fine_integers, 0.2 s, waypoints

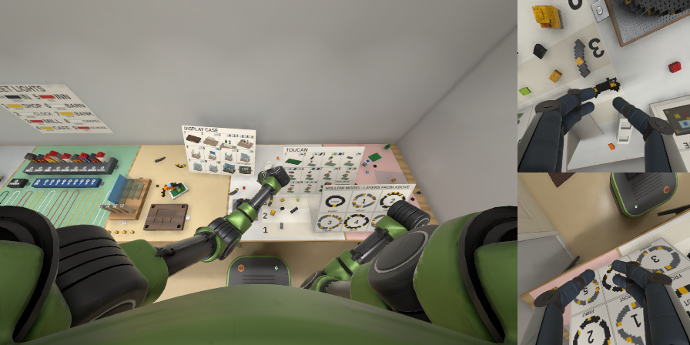R 223 -500 237, 0 0 -100, 38 93 0, 24, tips 0 -21 146, 12 20 147, -12 20 147. L 532 -47 84, 12 -8 -99, 49 87 -1, 24, tips 0 21 146, 12 -20 146, -12 -20 147. Base. Head 0 59. Camera 101 -2 960, 51 0 -86, 0 -100 0
22293,-50042,23682,-6036,-30820,-53,2386,0,-2122,14585,1151,1986,14657,-1151,1961,14689,53237,-4744,8385,7602,29017,-690,2435,0,2134,14562,1152,-2003,14645,-1151,-2020,14705,0,0,0,7,10297

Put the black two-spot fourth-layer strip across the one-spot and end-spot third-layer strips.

22300,-50028,23682,-6035,-30820,-50,2428,0,-2127,14581,1152,2017,14737,-1151,1969,14684,54071,-5305,7401,13881,27241,-215,2425,0,2147,14568,1152,-2012,14639,-1151,-2009,14710,2,-4,-1,-1,10297
